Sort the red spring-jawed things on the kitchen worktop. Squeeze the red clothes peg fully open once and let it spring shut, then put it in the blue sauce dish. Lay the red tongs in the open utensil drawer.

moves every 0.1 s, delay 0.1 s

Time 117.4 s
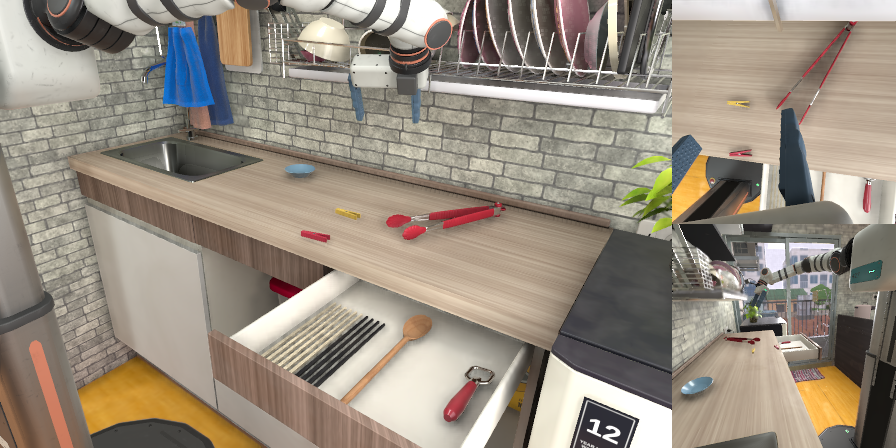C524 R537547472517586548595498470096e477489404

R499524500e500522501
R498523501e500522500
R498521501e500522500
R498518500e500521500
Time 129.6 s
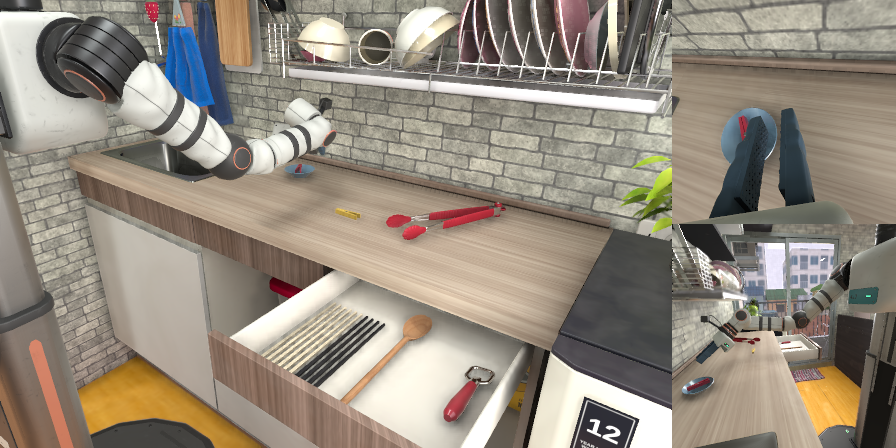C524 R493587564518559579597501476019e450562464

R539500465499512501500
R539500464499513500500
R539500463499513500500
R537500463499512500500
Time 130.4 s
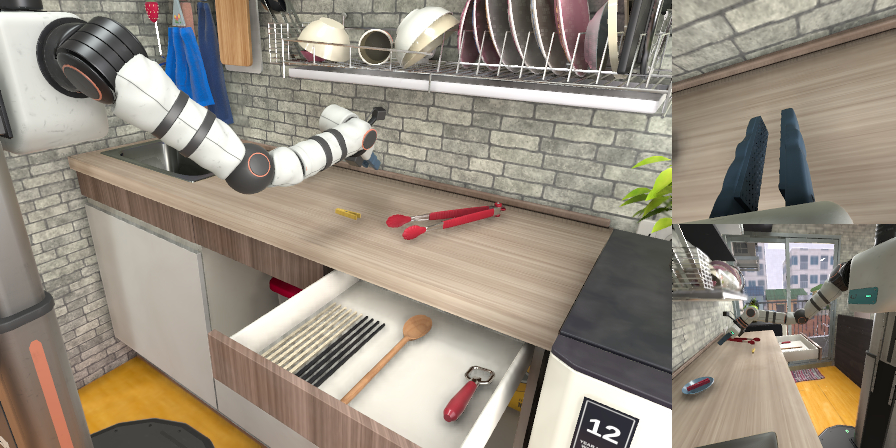C524 R528587531544562565582502442019e463562443

R533500459498512500500
R533499458498513500500
R532498457499513500500
R530498457499513500500
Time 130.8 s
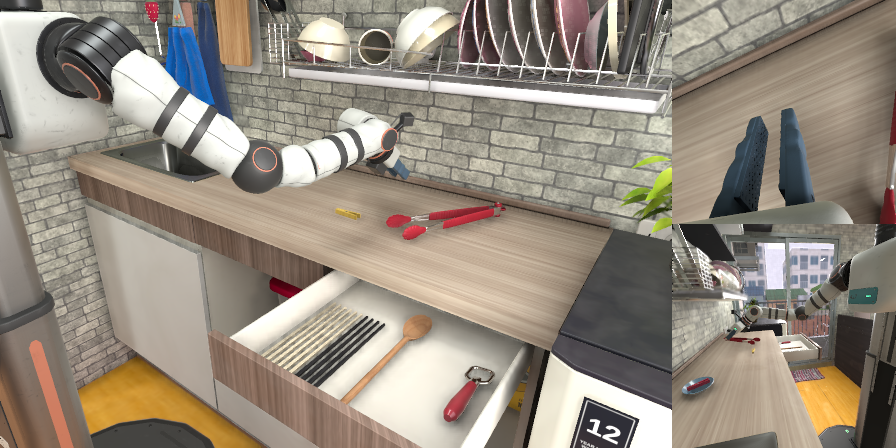C524 R543587513555563554569502428019e468558434

R529498456499513500500
R528497456499513499500
R526497457499513499500
R523497461499512499500
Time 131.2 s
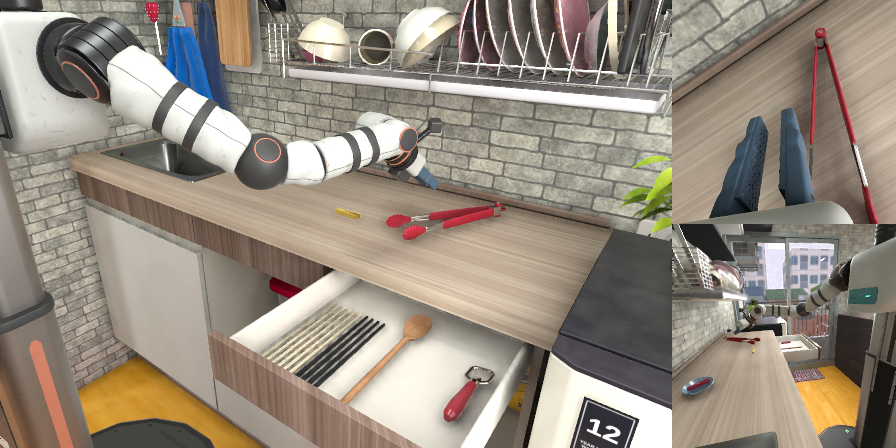C524 R557587493564564542554501416019e472553426

R519497466499510499500
R514498472500508500500
R510498478500506500500
R506498485499504499500
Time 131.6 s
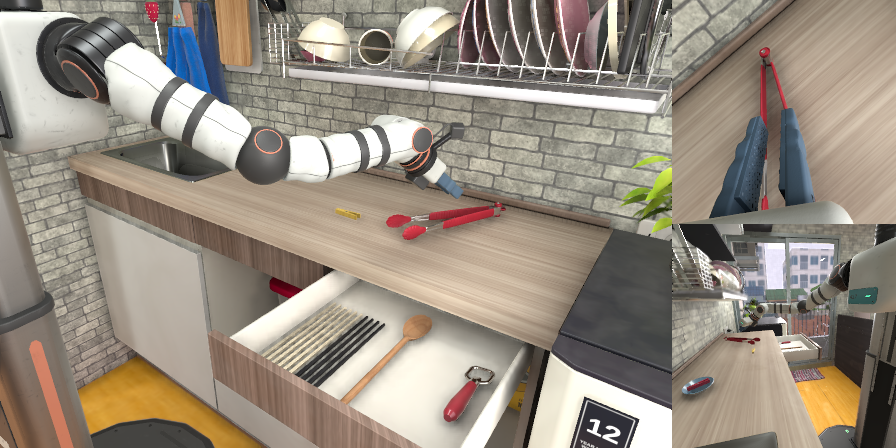C524 R565586479570564532541501409019e474549421

hold
R499499499500501500500
hold
hold
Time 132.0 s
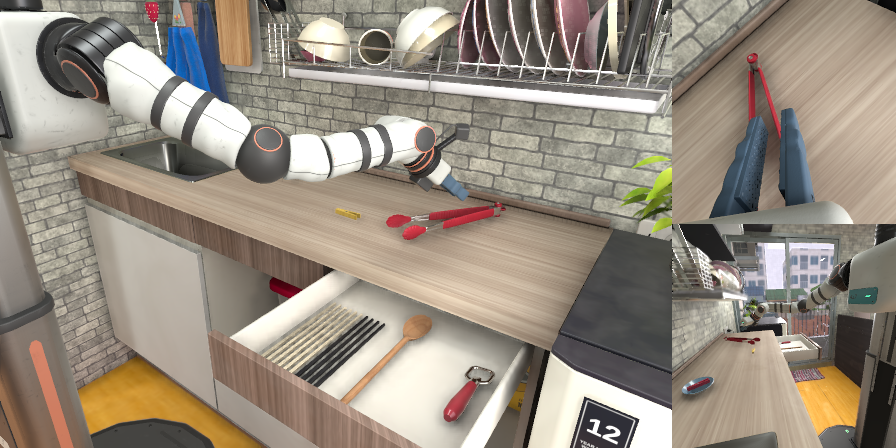C524 R567586476571564530538500408019e474548420

R501506504500499500540
R503512507500499500540
R504515508500499500540
R503516508500499500540
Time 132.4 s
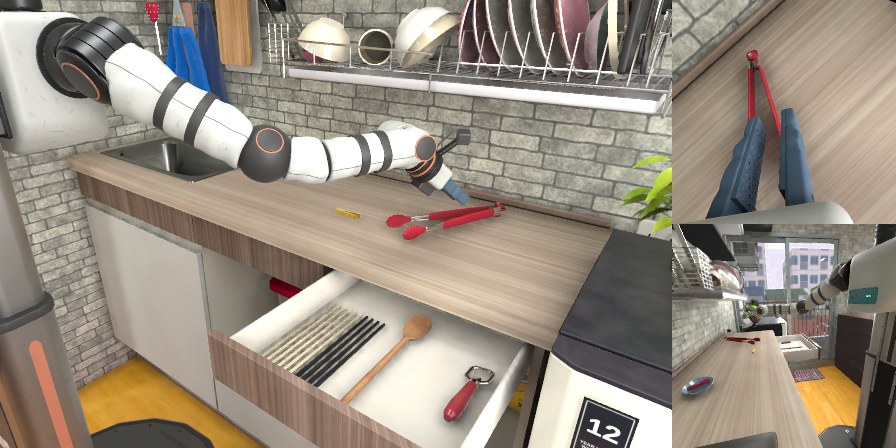C524 R568590478570564530539500408030e474549423

R501517506500499500525
R499517503
R498516501
R498516501
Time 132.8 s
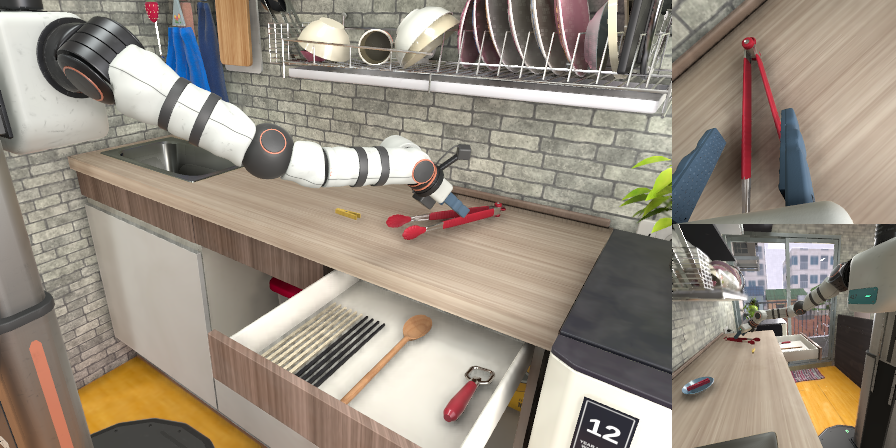C524 R569598480570565531541500409067e474550430

R498513501
R497510500
R498504500
R498500500
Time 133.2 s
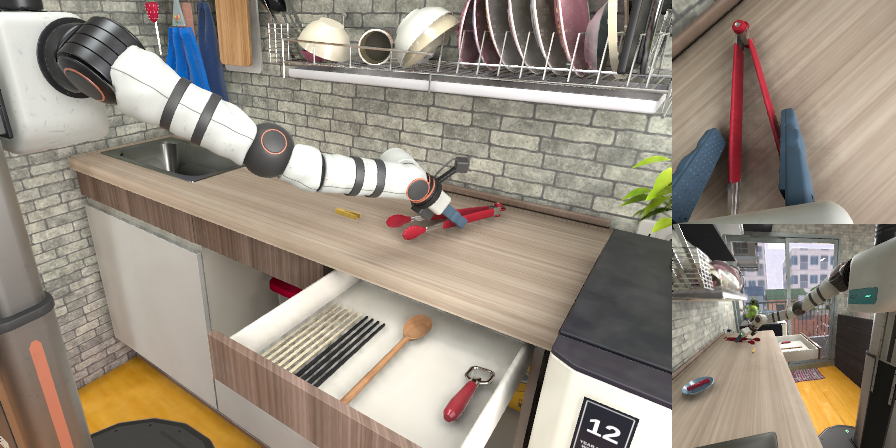C524 R569604481570564531540500409067e473551433

hold
hold
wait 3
R497498499
hold
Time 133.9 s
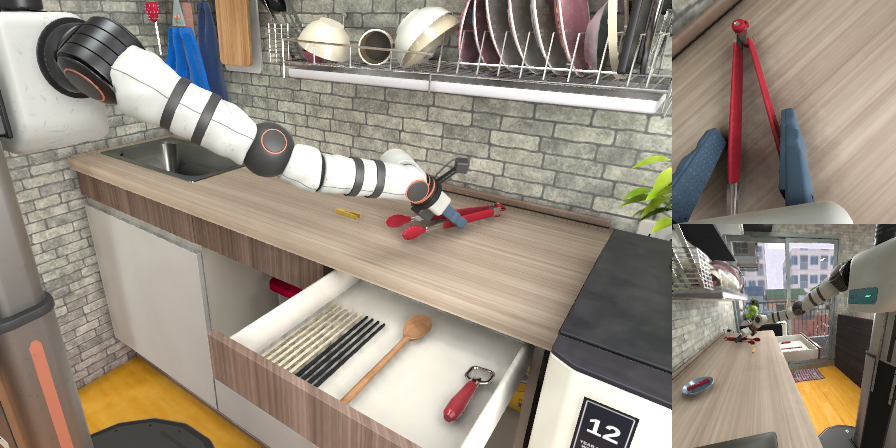C524 R569604481570564531540500409067e473550434

hold
hold
R499499500500500499460
R498499500500500499460
R498498500500500500460
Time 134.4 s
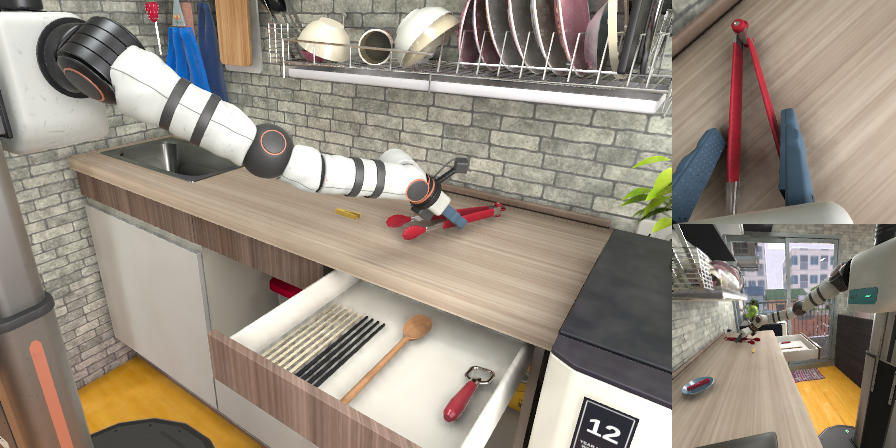C524 R569604480570564531541500409066e473551433

R498498500500500500460
R498498500500500500490
R498499500500500500494
R498499500500500500494
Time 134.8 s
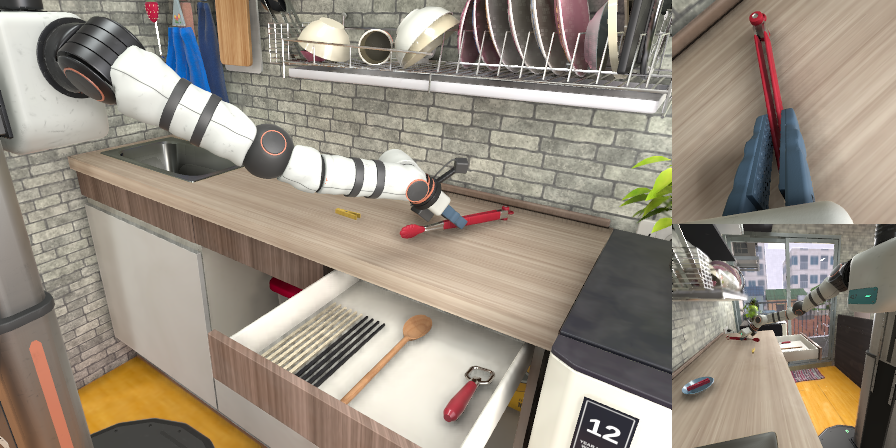C524 R569603481570564531541500409012e473551433

R498498500500500500492
R498498500500500500494
R498499500500500500494
R498499500500500500494
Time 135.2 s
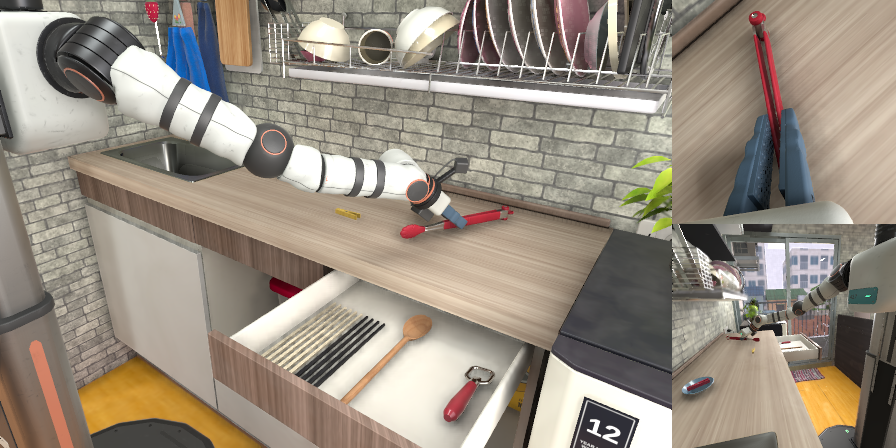C524 R569603481570564531541500409012e473551433

hold
hold
hold
R497489499
R497480498
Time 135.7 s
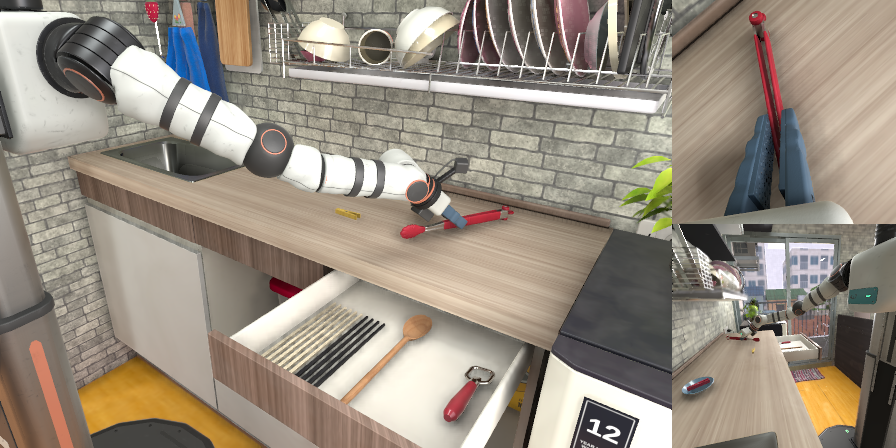C524 R569603481570564531541500409011e473551433

R497477491500503500500
R496478482500507501500
R494483475500510501500
R493489470501513502500
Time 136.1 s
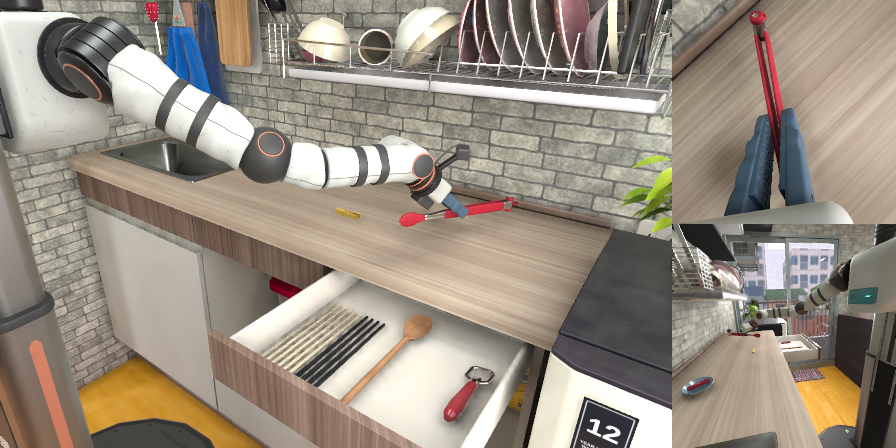C524 R568595477571565527536500407011e473551425

R492494467501514502500
R490496466500515501500
R489497465500515501500
R488499463500516501500
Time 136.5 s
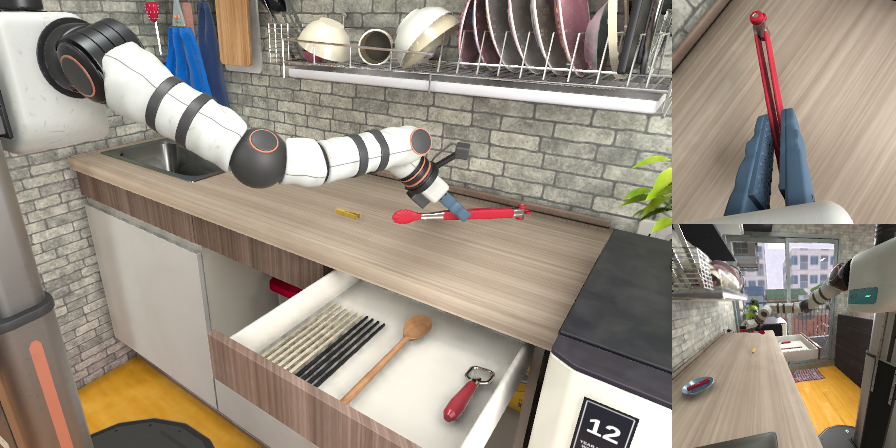C524 R565592463574566513516502401011e473548414

R487500462499517501500
R485501462499517500500
R484502463500518500500
R483502463500518500500
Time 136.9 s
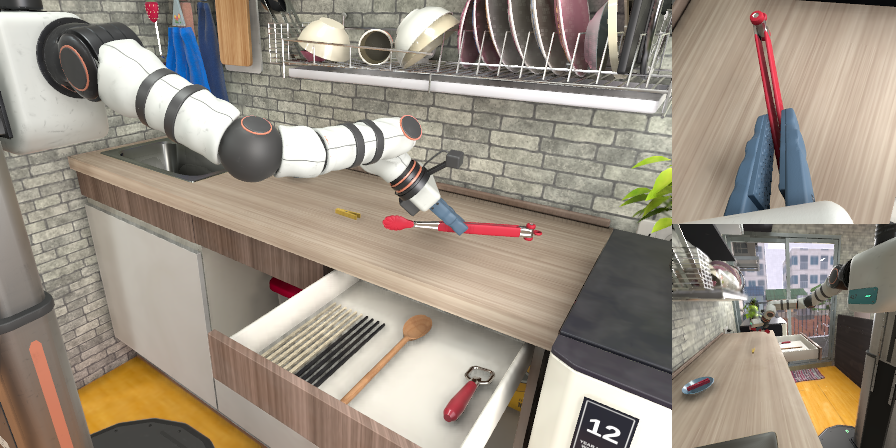C524 R560593446574567494491502400011e472541404

R482503462499518499500
R480504462498518499500
R479505463498519499500
R478505464499519498500
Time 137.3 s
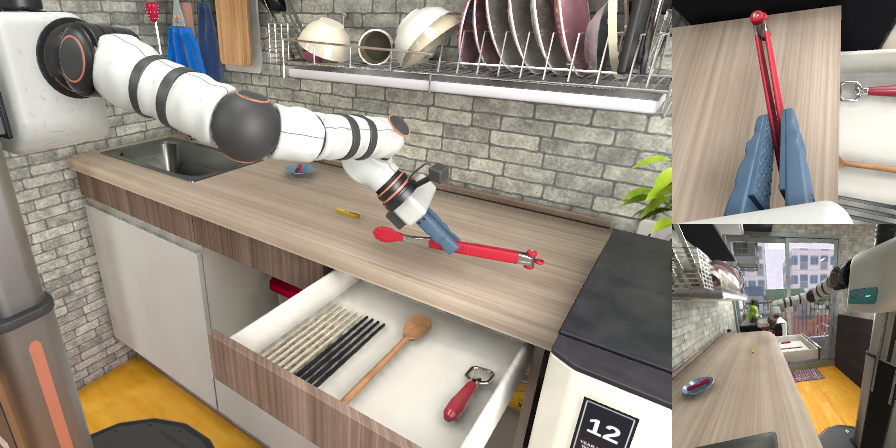C524 R552594430571566474465501406011e472532398

R476506464499518498500
R474508464498518498500
R473510464498519498500
R471512464499518498500
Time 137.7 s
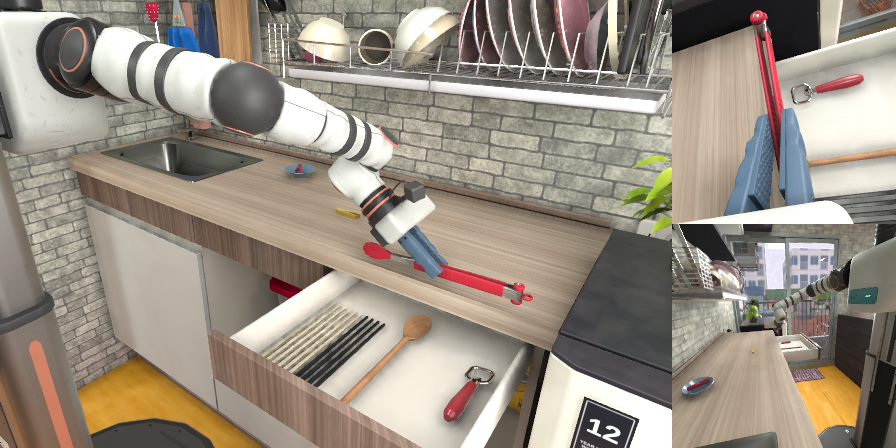C524 R542598414563563455441502419011e474524397

R468516464499518498500
R466519464499517499500
R466525466500515501500
R467529471502512502500
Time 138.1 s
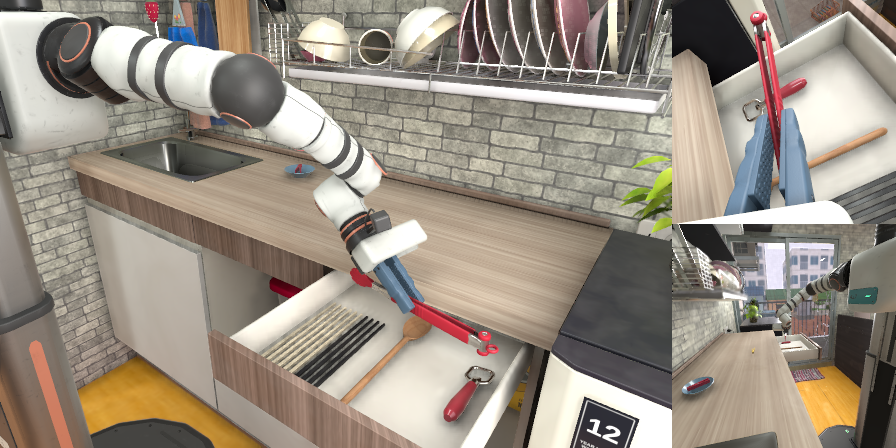C524 R529605399551561439422503437011e474522397

R471533478503508503500
R476534484504504504500
R482532491504501504500
R487528495504500503500
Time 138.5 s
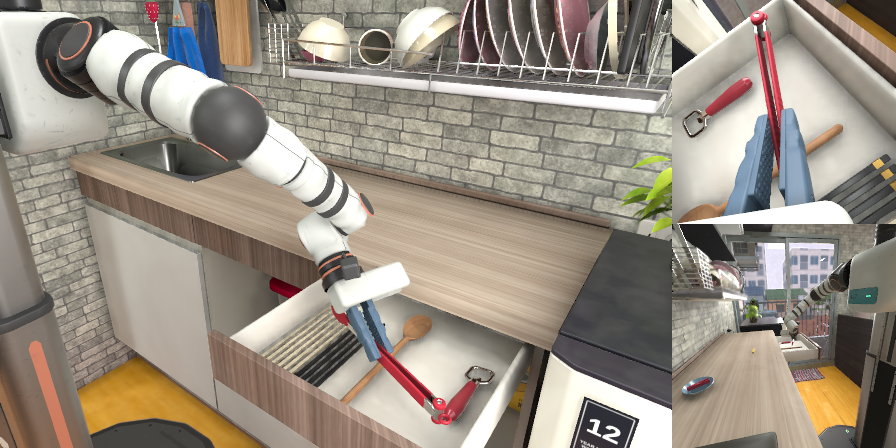C524 R517620388540565436415501448011e468532391

R492522498503500502500
R496515500
R498507501
hold
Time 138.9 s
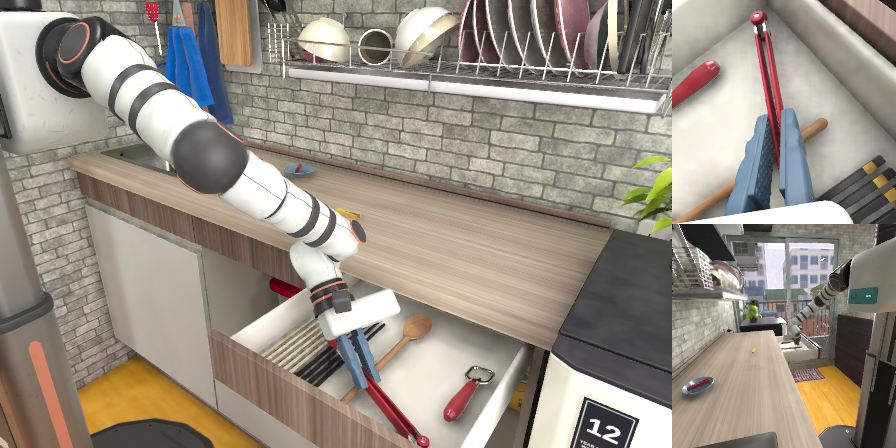C524 R513630387537569438414500448011e462542389

hold
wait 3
R500499501
R501499501
hold
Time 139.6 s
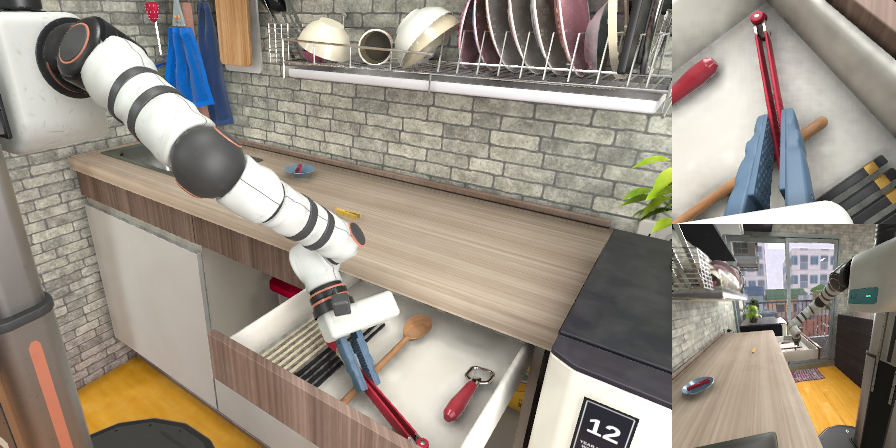C524 R513631387538569438415500448011e462542389

hold
hold
R499500501500500500540
R499500501500500500540
R499499501501500500540
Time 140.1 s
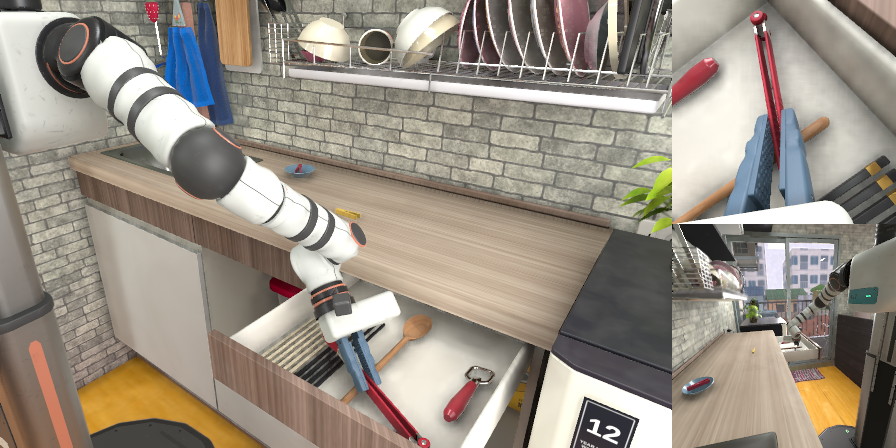C524 R513631387538569438415500448014e462543389

R500499501501500500540
R499499501500500500515
hold
R499496500
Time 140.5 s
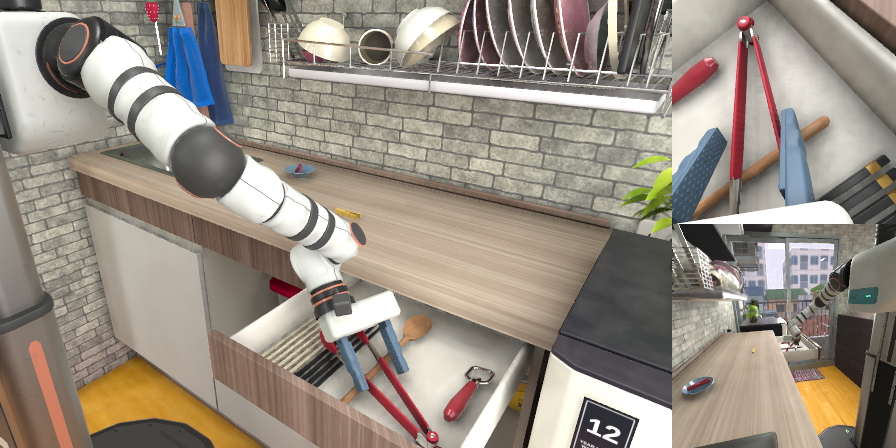C524 R513631387538569439415501448065e462542389

R498491499
R497483499499500500500
R498476499
R498472501496500498500
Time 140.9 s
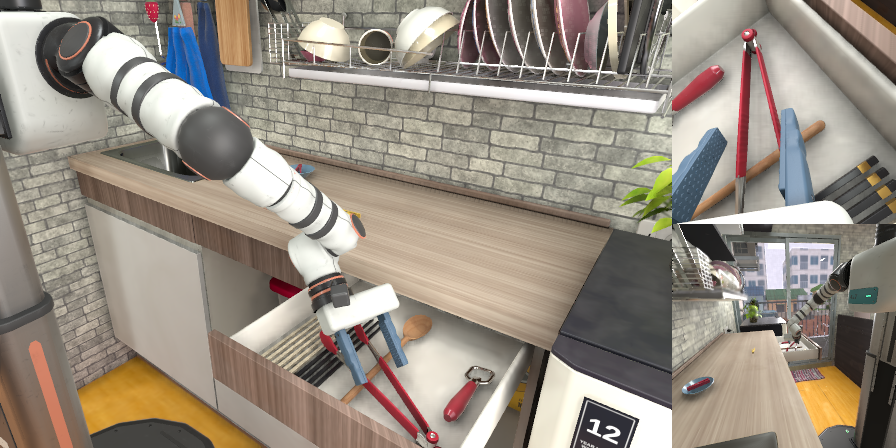C524 R513626386538569438415500448065e465537389

R499469502493500496500
R499471501492501496500
R498478502492501496500e514483523
R498485501494501497500e507492513
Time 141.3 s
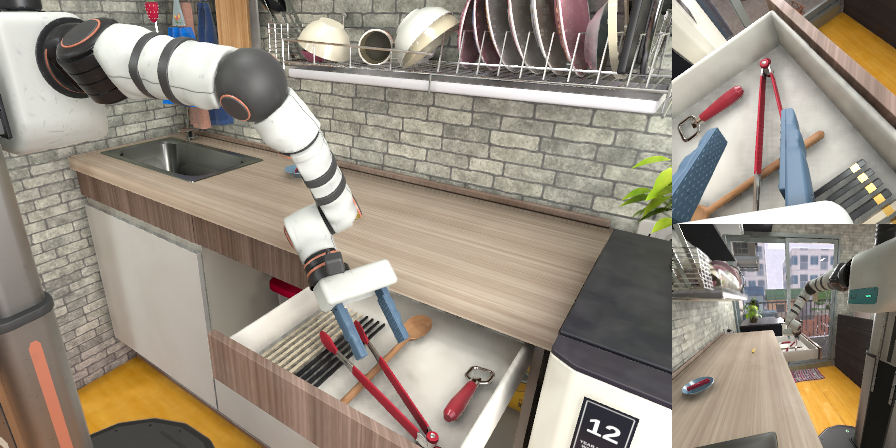C524 R513614387542561432415500448065e475521399

Re502497505
hold
hold
hold
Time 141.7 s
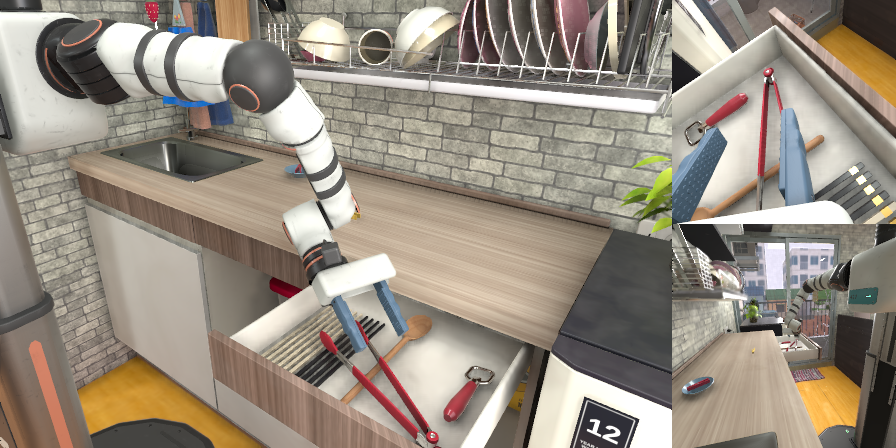C524 R512611387542557430414500448065e477519402

hold
hold
hold
hold
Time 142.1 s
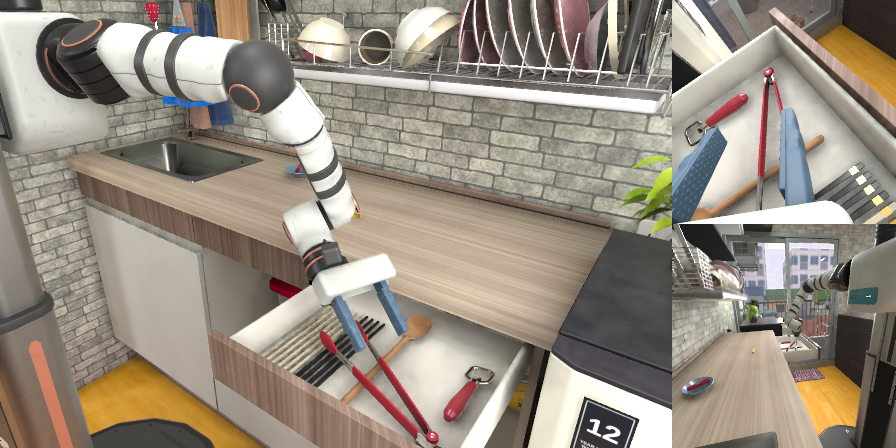C524 R512611387542557430414500448065e477519402

hold
hold
hold
hold
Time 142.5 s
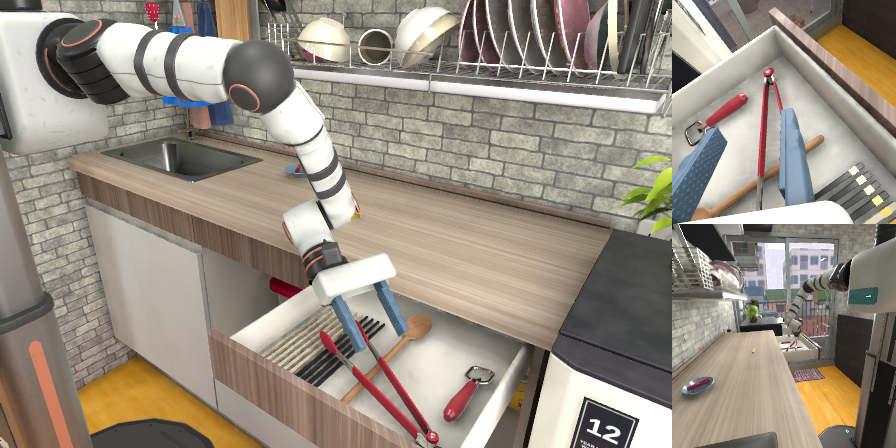C524 R512611387542557430414500448065e477519402

done
